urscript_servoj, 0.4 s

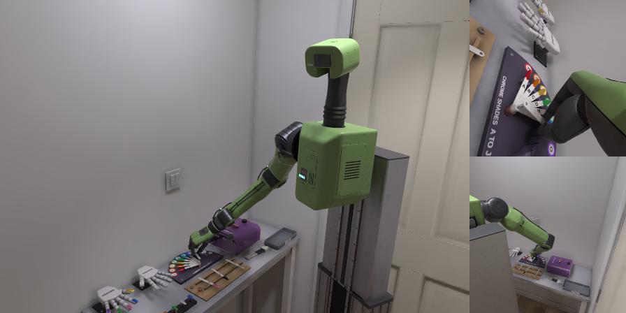R joints -30 46 73 -4 29, 293 -547 57, 11 -36 -93, 99 4 10, 0, tips 15 36 125, 16 58 126, 7 44 72, -10 40 64. Torso joints 905. Base. Camera 750 803 902, -41 -87 -26, -91 42 3
servoj([-0.5201, 0.8074, 1.2737, -0.0723, 0.5086])
rq_move(255)
set_thumb([0.015, 0.036, 0.125])
set_index([0.016, 0.058, 0.126])
set_middle([0.007, 0.044, 0.072])
set_ring([-0.010, 0.040, 0.064])
set_torso([0.905])
set_base([0.000, 0.000, 0.0000])

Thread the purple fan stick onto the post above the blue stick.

servoj([-0.5148, 0.8055, 1.2694, -0.0718, 0.5055])
set_thumb([0.015, 0.039, 0.124])
set_index([0.017, 0.053, 0.126])
set_base([0.000, 0.000, 0.0004])
